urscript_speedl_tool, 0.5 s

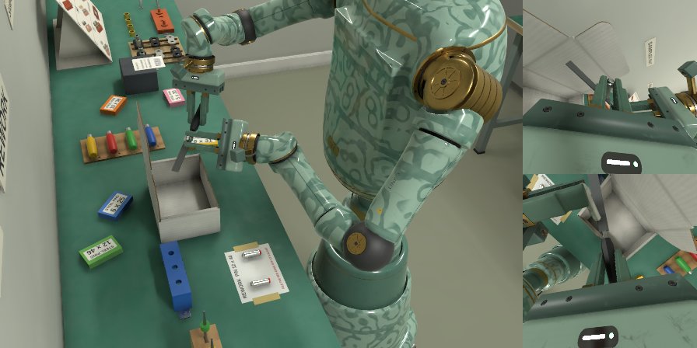R -131 742 1054, -6 96 -26, -97 0 25, 18. L -135 730 958, -97 5 25, 12 -78 62, 13. Base. Camera 984, 2 65 76, 100 -3 0

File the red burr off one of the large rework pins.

speedl(in_tool([0.005, -0.001, 0.002, 0.00, 0.00, 0.00]), a=5) # right
rq_move(255) # right
speedl(in_tool([0.011, 0.007, -0.007, 0.00, 0.00, -0.06]), a=5) # left
rq_move(255) # left
set_base([0.000, 0.000, 0.000])
